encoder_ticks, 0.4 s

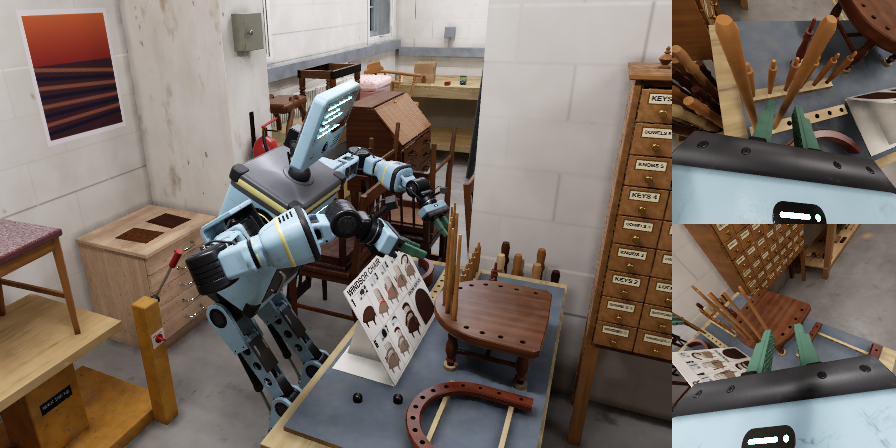R joints 149 69 -99 105 -71 47 -2, 578 -280 1205, 67 55 -50, 63 -77 -1, 30. L joints 107 95 -90 119 -91 31 -4, 493 421 950, 68 -34 -65, -44 -90 1, 24. Torso joints 406. Base. Camera 890 -1379 1755, -40 83 -39, 91 42 -2
3743,2829,916,3244,1237,2582,2031,30,3263,3132,1021,3401,1015,2403,2003,24,406,0,0,2048

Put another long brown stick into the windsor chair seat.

3743,2830,916,3244,1237,2582,2031,30,3248,3093,1014,3382,966,2384,2050,24,406,0,0,2048
